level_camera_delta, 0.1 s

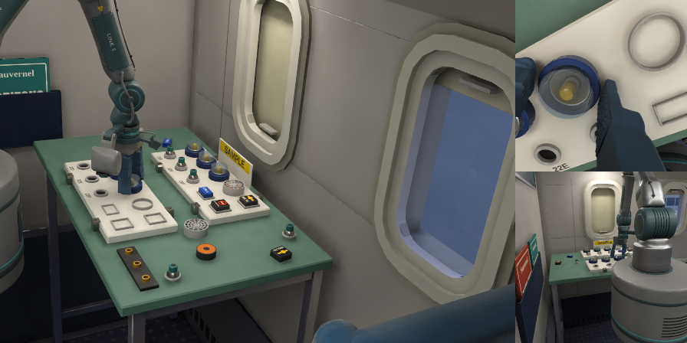R -267 715 1413, 0 100 0, -24 0 -97, 63. Base. Camera 755, 4 41 91, 100 -9 0

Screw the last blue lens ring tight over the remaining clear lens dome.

R504500502500489500490 B500500500
